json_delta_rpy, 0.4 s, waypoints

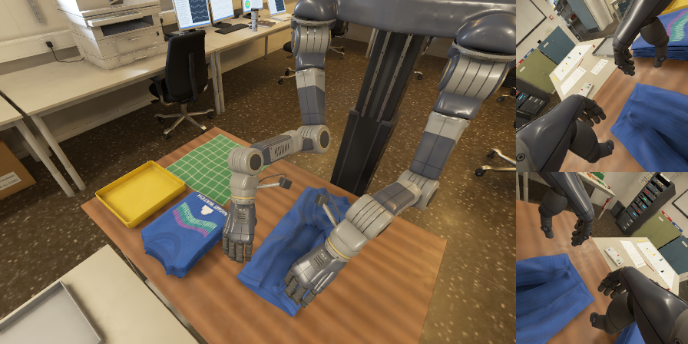R 570 -51 906, 0 0 -100, 84 54 0, 41, tips 15 19 124, 21 75 125, 4 75 125, -13 75 122, -28 77 109. L 557 115 908, 0 -1 -100, -93 38 0, 40, tips 15 -19 124, 21 -74 125, 4 -75 125, -13 -75 122, -28 -77 109. Base. Camera 834 195 1514, -57 -46 -68, -63 77 1

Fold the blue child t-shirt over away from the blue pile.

{"right": {"position": {"x": 8.1, "y": 0.1, "z": 0.6}, "rotation": {"roll": -0.3, "pitch": -0.4, "yaw": -2.6}, "grip": 0.44, "thumb": {"thumb_x": 0.2, "thumb_y": 0.5, "thumb_z": 0.0}, "index": {"index_x": 0.0, "index_y": 0.5, "index_z": 0.0}, "middle": {"middle_x": 0.0, "middle_y": 0.5, "middle_z": 0.0}, "ring": {"ring_x": 0.0, "ring_y": 1.0, "ring_z": 0.0}, "little": {"little_x": 0.1, "little_y": 0.2, "little_z": 0.0}}, "left": {"position": {"x": 3.5, "y": 1.3, "z": 0.1}, "rotation": {"roll": 0.0, "pitch": 0.2, "yaw": 2.5}, "grip": 0.44, "thumb": {"thumb_x": 0.0, "thumb_y": 1.0, "thumb_z": 0.0}, "index": {"index_x": 0.0, "index_y": -0.5, "index_z": 0.0}, "middle": {"middle_x": 0.0, "middle_y": -0.5, "middle_z": 0.0}, "ring": {"ring_x": 0.0, "ring_y": -1.0, "ring_z": 0.0}, "little": {"little_x": 1.0, "little_y": -1.0, "little_z": 0.0}}, "base": {"forward": 0.1, "left": 0.1, "turn_left": 0.0}}
